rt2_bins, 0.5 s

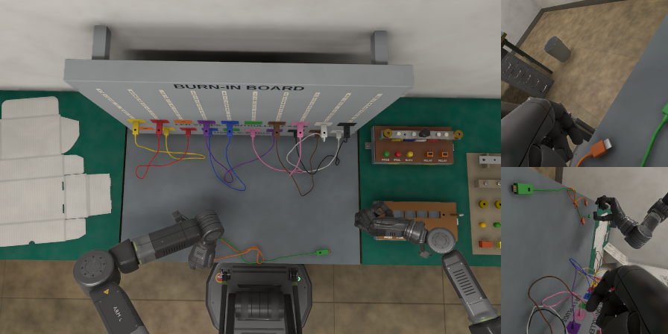R 411 -294 162, 73 34 -59, -43 90 0, 16, tips 17 25 106, 17 69 108, 7 44 74, -10 40 66, -21 39 60. L 262 205 41, 0 -9 -100, 91 -40 4, 17, tips 17 -24 107, 17 -69 107, 6 -44 74, -10 -40 66, -21 -40 59. Base. Camera 383 61 1275, 13 -1 -99, 1 -100 1

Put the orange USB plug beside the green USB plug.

0 128 128 128 128 128 128 211 128 128 128 128 128 128 128 128 128 128 128 128 128 128 128 116 136 113 141 128 111 211 128 128 128 128 128 128 128 128 128 128 128 128 128 128 128 128 128 128
